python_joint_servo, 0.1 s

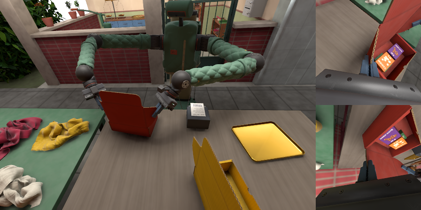R joints 109 48 -111 82 124 -45 -28, 980 -287 153, 43 55 -72, -77 64 3, 2. L joints 93 31 -87 83 91 -51 4, 979 -1 153, 44 -54 -72, -76 -65 3, 2. Torso joints 459. Base. Camera 1466 176 635, -74 -23 -63, -25 97 -6
right.servo_j([1.897, 0.843, -1.934, 1.429, 2.160, -0.789, -0.495])
right.gripper.move(0.002)
left.servo_j([1.631, 0.537, -1.518, 1.456, 1.586, -0.885, 0.078])
left.gripper.move(0.002)
torso.move(0.459)
base.move(0.000, 0.000, 0.000)

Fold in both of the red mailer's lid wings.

right.servo_j([2.029, 0.822, -2.108, 1.542, 1.941, -0.648, -0.049])
right.gripper.move(0.000)
left.servo_j([1.694, 0.518, -1.603, 1.526, 1.356, -0.910, 0.513])
left.gripper.move(0.001)
